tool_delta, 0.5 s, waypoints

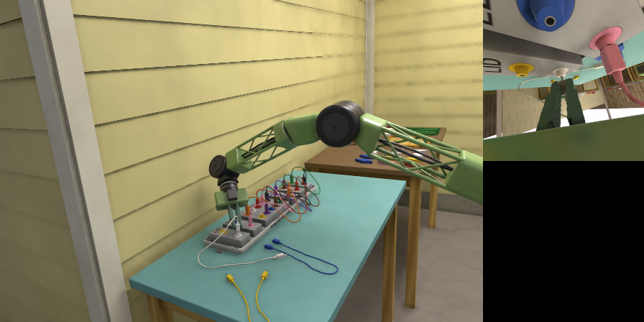R -55 517 1073, 15 66 -74, 98 0 21, 11. Base. Camera 1400, -2 26 97, 100 8 0

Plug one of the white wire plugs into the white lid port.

R517499514500500500490 B500500500
